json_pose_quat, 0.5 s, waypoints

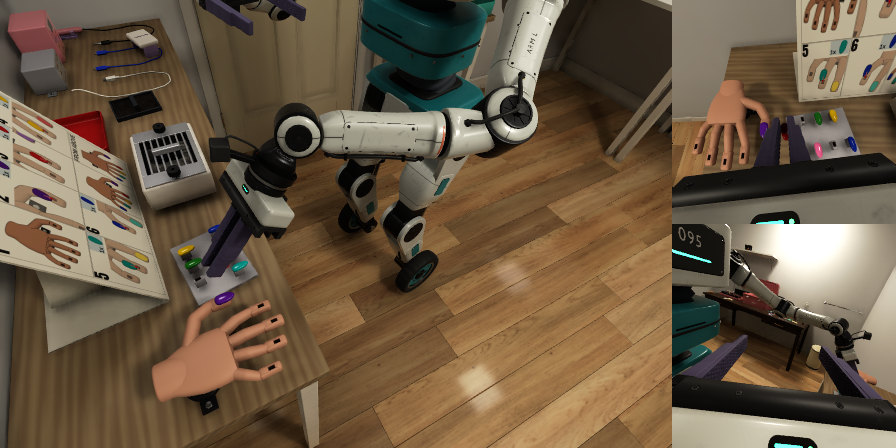R 394 -65 308, -20 97 -12, 97 21 9, 128. L 714 244 104, 63 -5 -77, -7 -100 1, 13. Base. Camera 758 604 598, -40 -49 -77, -80 60 3
{"right": {"position": [0.394, -0.065, 0.308], "rotation": [0.494, -0.446, -0.603, -0.440], "gripper": 0.128}, "left": {"position": [0.714, 0.244, 0.104], "rotation": [0.016, 0.941, -0.029, 0.336], "gripper": 0.013}, "base": [0.000, 0.000, 0.000]}

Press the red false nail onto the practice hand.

{"right": {"rotation": [0.493, -0.446, -0.603, -0.440]}, "left": {"position": [0.651, 0.330, 0.107], "rotation": [0.036, 0.940, -0.072, 0.333], "gripper": 0.000}}
